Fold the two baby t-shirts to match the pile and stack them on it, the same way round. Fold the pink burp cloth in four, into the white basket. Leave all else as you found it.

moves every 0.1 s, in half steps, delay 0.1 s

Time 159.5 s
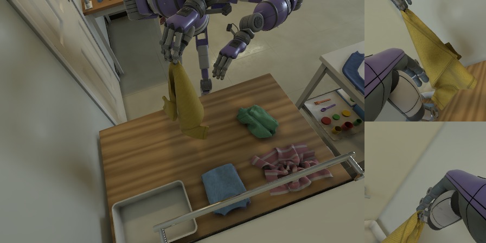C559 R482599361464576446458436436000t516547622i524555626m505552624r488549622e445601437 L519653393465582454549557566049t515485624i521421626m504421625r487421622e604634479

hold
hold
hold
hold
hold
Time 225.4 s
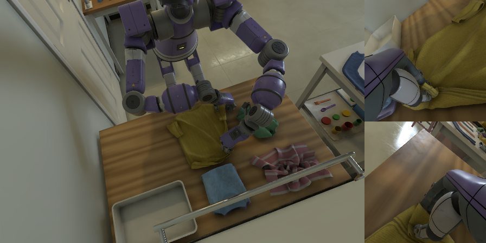C559 R525713391496600498595504532035t515522624i521572625m504572625r487572622e431665370 L524710339495600498591505541000t513457624i522449626m502451626r488457619e575655415

Rt502521495i500490498m501495498r500496500
R498508499t502521494i499489497m501494498r500497500
R498506499i499492498m500494499r500496500
R498504499t500505499i500497499
R498504501t500499502i500499501m500498501r500496500
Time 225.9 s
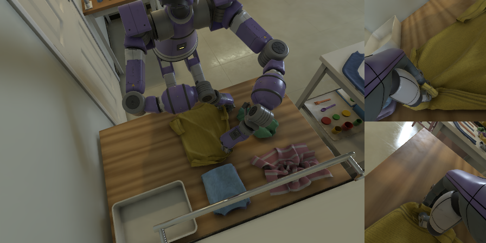C559 R524714390496600498595504532005t517543619i520561623m504564623r487565622e431665371 L524710339495600498591505541000t513457624i522449626m502451626r488457619e575656415

R496506501t499496503i500500501
Rt499494503i500501501r500497500
R498508499t499493503m500500501
R498508499t499492503i500502501r500499500
R496508499t499490503m500501501r500502500
Rt499489503i501503502r500503500
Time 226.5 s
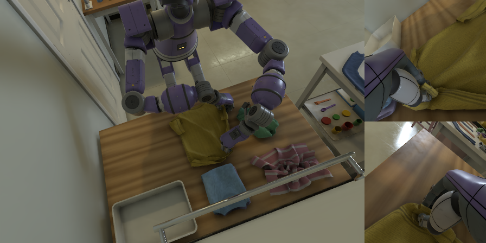C559 R524713391497600499595503532006t516541621i520561624m504562624r487561622e430665371 L524710339495600498591505541000t513457624i522449626m502451626r488457619e575655415

R494508498t499491503i501502501m500500501r500501500
Rt500496502r500497500
Rt500504499i500498499m500498499
R496508501t501510497i499494498m500496498r500496500
Rt501511497i499493498
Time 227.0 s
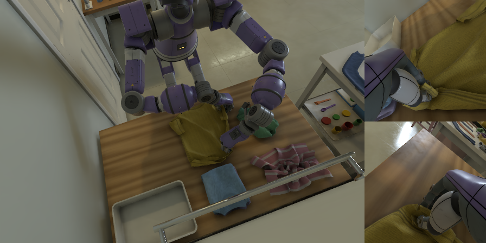C559 R523713390497600498595504532006t515540621i521560624m504561624r487560622e430665371 L524710339495600498591505541000t513457624i522449626m502451626r488457619e575656415

R498506499t502516494i499491497m500495498
R498506499t502515494i500491497m500495499
R498506499t502516493i500489497m500494499r500499500
R496506499i500489496
Rt502517492i500488496m500494498r500498500
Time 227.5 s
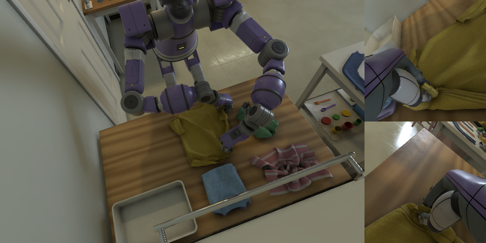C559 R523713390497600498595504532000t516544621i521559624m504558624r487558622e429665371 L524710339495600498591505541000t513457624i522449626m502451626r488457619e575655415

Ri499487496r500498500
R496508501t502517492
Rt502518492i499487495m500494498
R494508498i500486495r500499500
Rm501494498
Rt502519491m501493497r500498500
